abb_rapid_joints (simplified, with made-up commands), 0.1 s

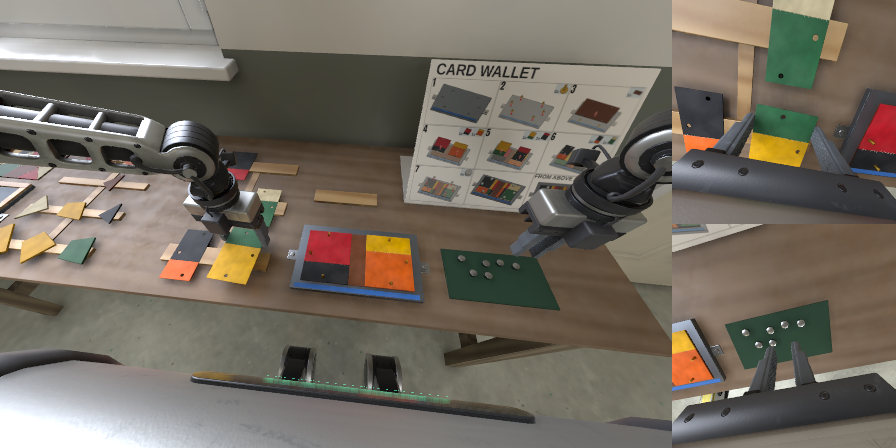R joints 72 78 -75 126 -95 90 -131, 338 -308 92, 0 0 -100, -2 -100 0, 21. L joints 105 56 -124 126 -96 68 64, 345 219 41, 0 0 -100, -8 -100 0, 78. Torso joints 330. Base. Head 5 54. Camera 113 7 433, 58 6 -81, 10 -100 0
T_ROB_R: MoveAbsJ [72.0,77.7,-75.3,126.2,-94.8,89.7,-130.9], v10, fine, tool0;
T_ROB_R: g_MoveTo 21.3;
T_ROB_L: MoveAbsJ [105.2,55.9,-123.9,125.6,-95.7,67.7,64.0], v10, fine, tool0;
T_ROB_L: g_MoveTo 78.0;
Set_torso [330.1];
Set_base [0.0,0.0,0.0];
Set_head [5.5,54.0];

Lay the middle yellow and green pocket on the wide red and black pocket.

T_ROB_R: MoveAbsJ [71.9,77.7,-75.4,126.1,-94.9,89.6,-131.0], v10, fine, tool0;
T_ROB_L: MoveAbsJ [107.1,54.5,-122.7,126.9,-93.4,69.1,52.8], v150, fine, tool0;
T_ROB_L: g_MoveTo 73.2;
Set_torso [330.9];
Set_base [0.0,-0.1,0.0];
Set_head [5.3,53.9];
